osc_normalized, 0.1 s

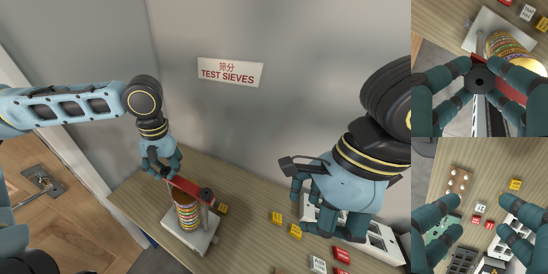R 302 -138 335, 0 -1 -100, 99 11 0, 37, tips 19 -26 131, 19 26 131, -19 26 131, -19 -26 131. L 353 199 284, 0 0 -100, 25 -97 0, 14, tips 19 15 131, 19 -15 131, -19 -14 131, -19 14 131. Base. Camera 137 22 602, 77 20 -61, 25 -97 0

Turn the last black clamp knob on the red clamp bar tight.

[0.000, 0.000, 0.000, 0.000, 0.000, 0.000, 0.35, 0.000, 0.000, 0.000, 0.000, 0.000, 0.000, 0.000, 0.000, 0.000, 0.000, 0.000, 0.000, 0.002, 0.000, -0.003, -0.001, 0.002, -0.041, 1.00, 0.000, 0.000, 0.000, 0.000, 0.009, -0.001, 0.000, 0.012, -0.001, 0.000, -0.016, -0.001, 0.000, 0.000, 0.000]
